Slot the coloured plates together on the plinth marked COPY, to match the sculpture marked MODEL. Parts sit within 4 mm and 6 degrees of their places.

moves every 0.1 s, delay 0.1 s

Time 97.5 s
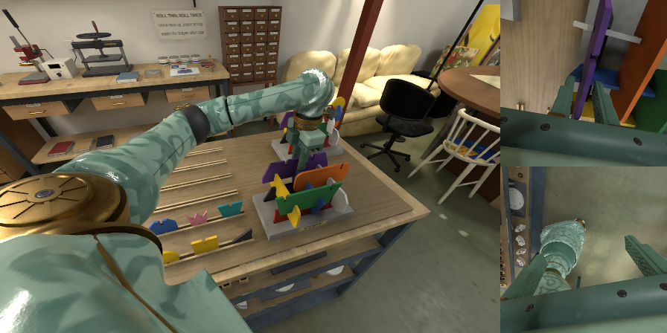C541 R606560223500600500570500428110e610510151 L539592355501600500529500404026e469554345 E546541

L499483500
L500475500
L500470500
L500474499
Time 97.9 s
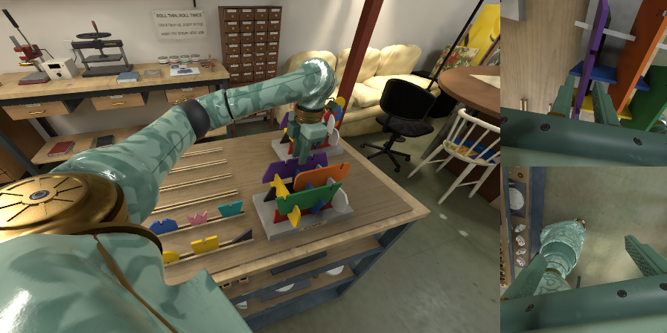C541 R606560223500600500570500428110e610510151 L539584355501600500529500404026e470548345 E546541

L500481499
L500490500
hold
hold
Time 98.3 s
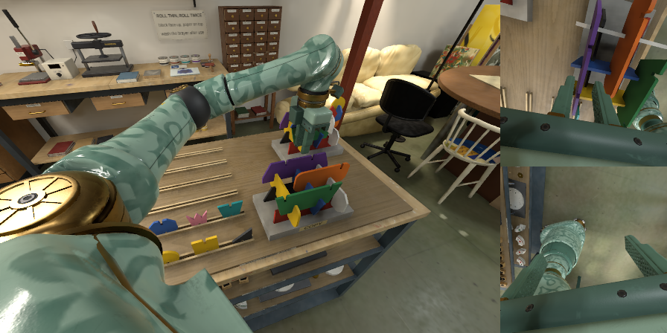C541 R606560223500600500570500428110e610510151 L539578355500600500529500404026e470544346 E546541

hold
B501498503
B504492511
B509483524
B513474536
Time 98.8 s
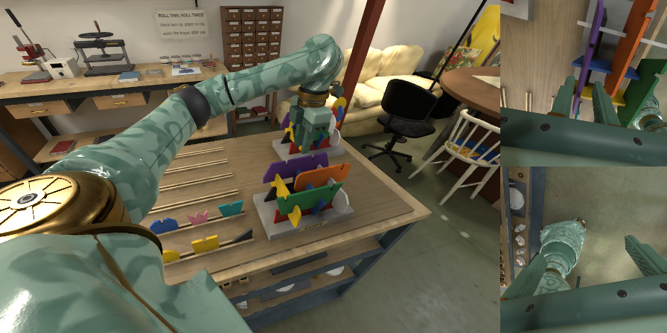C541 R606559223500600500570500428110e613510152 L539578355501600500529500404026e471544345 E546541

B518466547
B522460557
B525455565
B527451570
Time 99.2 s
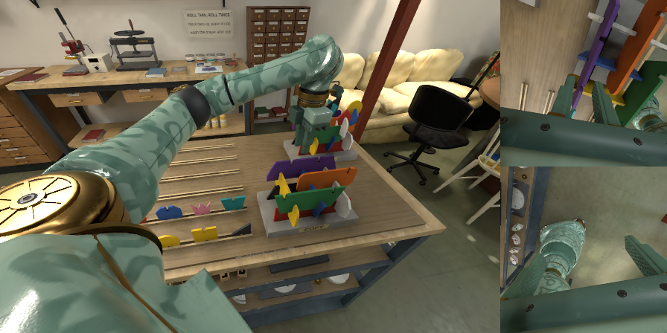C541 R606560223500600500570500428110e614510153 L539578355500600500529500404026e470544344 E546541

B529448575
B530447575
B530447576
B528450572
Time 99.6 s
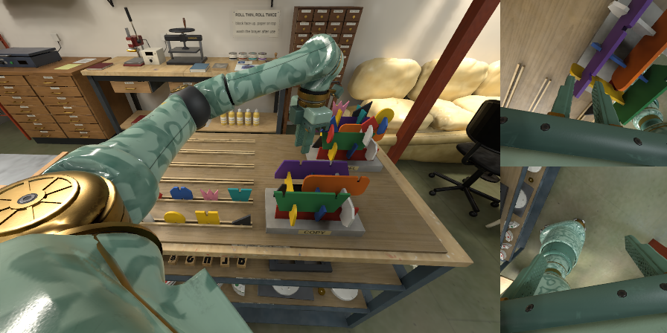C541 R606560223500600500570500428110e615510154 L539578355501600500529500404026e470544344 E546541

B526454566
B523459559
B519465550
B515471540
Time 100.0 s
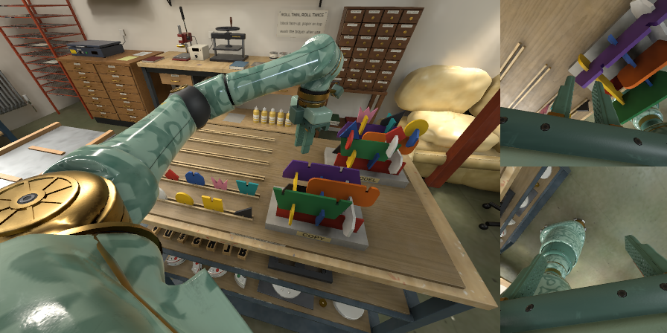C541 R606560223500600500570500428110e612510153 L539578355500600500529500404026e470544345 E546541

B511479529
B506489516
hold
hold
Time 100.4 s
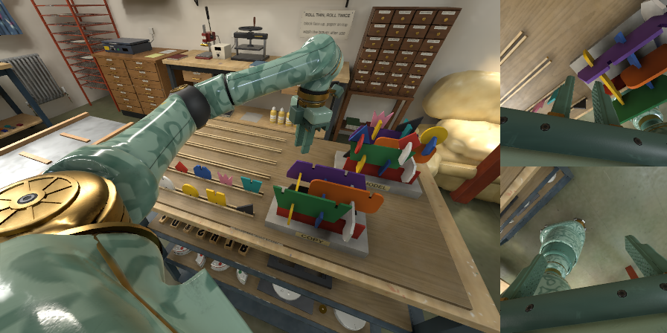C541 R606560223500600500570500428110e609510151 L539578355500600500529500404026e470544346 E546541

hold
hold
hold
hold
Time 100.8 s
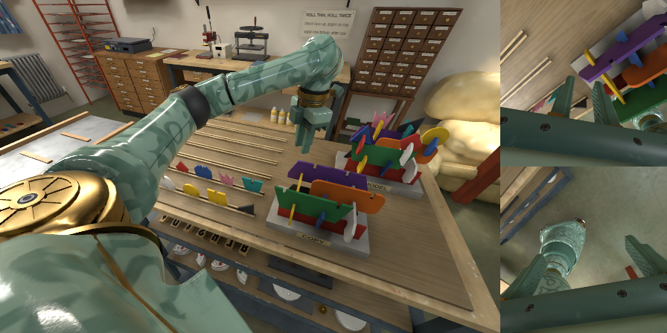C541 R606560223500600500570500428110e610510151 L539578355500600500529500404026e470544346 E546541

hold
L491501502
L482503504500498500500
L470506507500492500500
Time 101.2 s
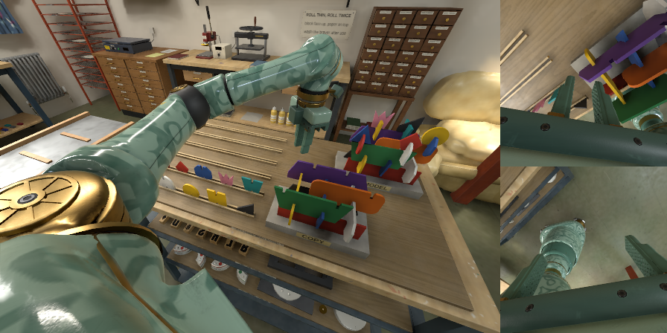C541 R606560223500600500570500428110e610510151 L536578356500600500530500404026e466545346 E546541

L461507509500483500500
L458508510500472500500
L459508510500463500500
L461507510500458501500
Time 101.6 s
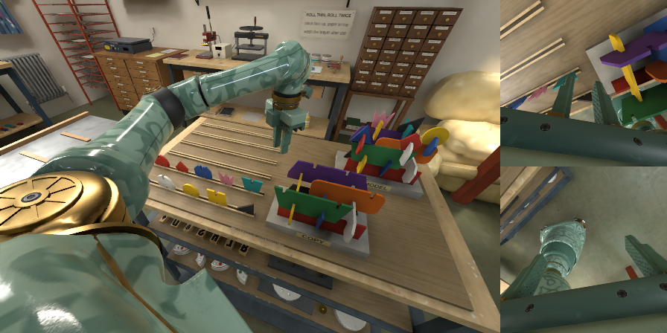C541 R606559223500600500570500428110e610510151 L520582360501600500558500419026e449545345 E546541

L462507509500457501500
L462507509500458501500
L462507509500458500500
L463507509500458500500
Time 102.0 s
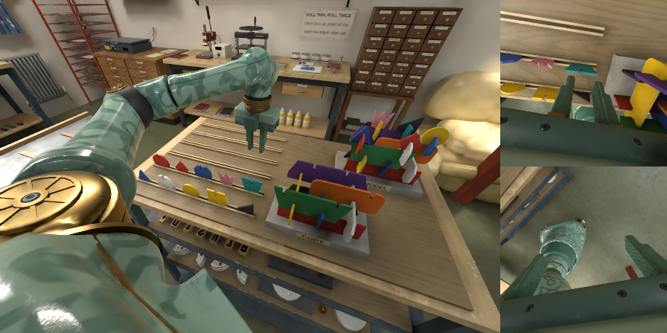C541 R606560223500600500570500428110e610510151 L506585363500600500593500463026e438543343 E546541

L463507509500457501500
L463507509500457501500
L463507508500458500500
L462507509500457500500
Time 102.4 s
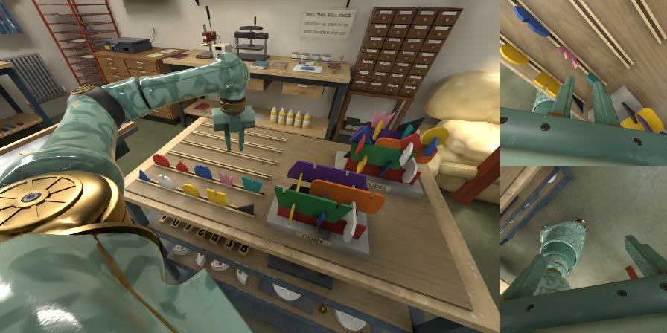C541 R606560223500600500570500428110e610510151 L488589368500600500594500534026e422542336 E546541

L462507509500458501500
L459509509500458501500
L459510509501461500500
L463517508501472500500
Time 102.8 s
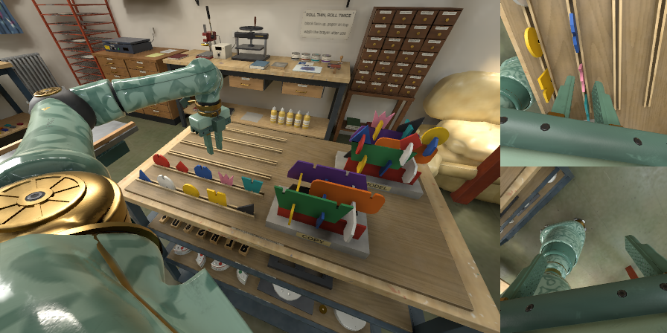C541 R606560223500600500570500428110e610510151 L471593372500600500556500583026e411540329 E546541

L471523507500484501500
L483523504
L493518502500498500500
L498510500
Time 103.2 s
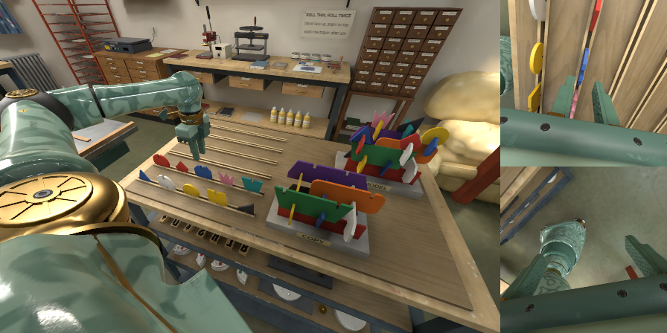C541 R606560223500600500570500428110e610510151 L461602374500600500536500593026e408540326 E546541

hold
hold
hold
hold
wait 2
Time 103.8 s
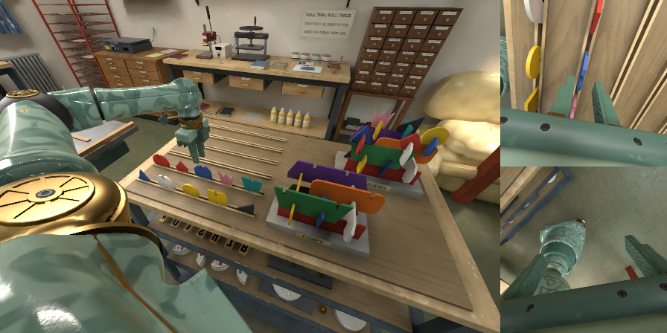C541 R606560223500600500570500428110e610510151 L460603374500600500536500593026e408540326 E546541

L501499499
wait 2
L500500500
hold
L500504499
L501510499
